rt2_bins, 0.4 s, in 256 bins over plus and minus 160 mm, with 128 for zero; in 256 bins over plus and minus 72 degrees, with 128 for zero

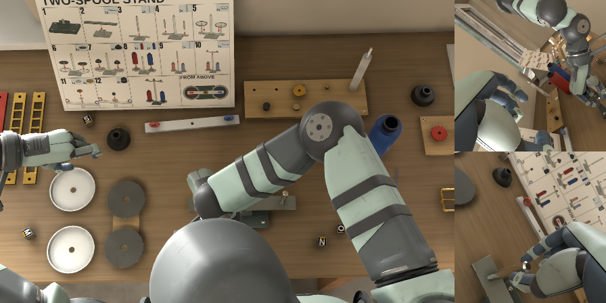R 373 89 871, 0 0 -100, 94 34 0, 7, tips 13 26 105, 13 53 105, 6 38 58, -9 33 52. L 383 279 1073, 9 -41 -91, -19 89 -42, 28, tips 13 -11 90, 13 -67 91, 5 -36 62, -8 -34 55. Base. Camera 77 30 1935, 35 0 -94, -3 -100 -1

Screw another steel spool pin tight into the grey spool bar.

0 128 128 128 128 128 128 255 123 135 127 133 121 127 128 128 128 128 128 128 128 128 128 128 128 128 168 128 128 128 128 128 128 128 128 128 128 128 128 128 128 128
